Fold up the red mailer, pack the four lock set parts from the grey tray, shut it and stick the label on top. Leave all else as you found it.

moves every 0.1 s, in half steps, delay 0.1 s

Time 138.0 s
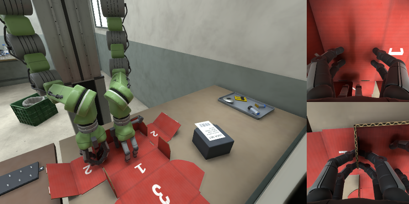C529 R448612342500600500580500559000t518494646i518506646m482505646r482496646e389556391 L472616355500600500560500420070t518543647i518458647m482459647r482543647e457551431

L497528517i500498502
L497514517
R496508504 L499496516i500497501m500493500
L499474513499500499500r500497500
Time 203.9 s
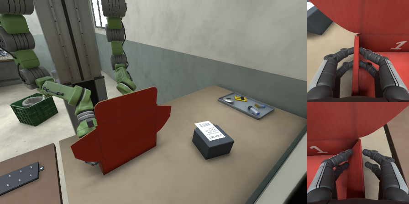C529 R452608338540569439418497443022t519481647i518518646m482526646r482468647e360558413 L498609371547565440419504441003t519507645i518488644m482489644r482509643e445556481

Ri500496500 L500498500499498499500
Ri500494500r500501500 L500498500
Ri500494499
Ri500494500 Lt500480489i499528484m499528483r499477487
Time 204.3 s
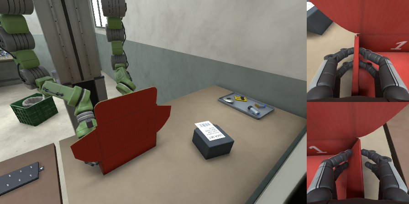C529 R452608337540569439418498443018t518480647i518514647m482526646r482467647e360558413 L497609371547565441420504441003t519507645i518488644m482489644r482509643e445556481

Rt500510497i500488495m500487497r500515497
Rt500520492i500476487m500474491r500529491
Rt500527487i500467479m500466484r500539485 L500498500
Ri500467479m500476488r500531487
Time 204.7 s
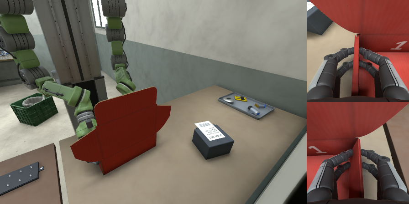C529 R452608337540569439418497443010t518485646i518511646m482512642r482478645e360558413 L498609371547565441420504441003t519507645i518488644m482489644r482509643e445556481

Rt500519490i500469480m500483492r500516494
Ri500471482r500508497
R501498504499500499500t500513494i500478488m500492497r500502500
R500498503496500496500t500510495i500482491m500496499r500498501
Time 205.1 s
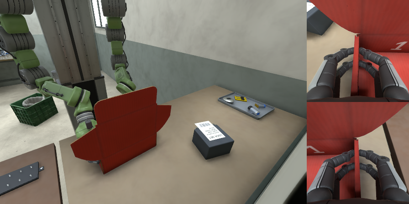C529 R451609337539569439418497443003t518488644i518507644m482508641r482487642e360558413 L498609371548565441420505441003t519507645i518488644m482489644r482508643e445556481

R500498503494500494500t501508496i500485493m500499500r500496502
Rt501507497i500487494m500501501r500494502
Rt501506497i500489495m500502501
Rt500506498i500490496m500503502r500502499
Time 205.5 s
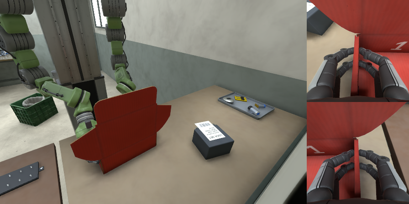C529 R451609337541567438418497443004t518487645i518508644m482509642r482483644e359558413 L498609371548565441420505441003t519507645i518488644m482489644r482508643e445556481

Rt500505498i500490496m500503501r500503499
Ri500491496m500501500r500502499
Rt500505498i500490496
R500500503500502500500 Lt500489495i499517493m499517492r499487494
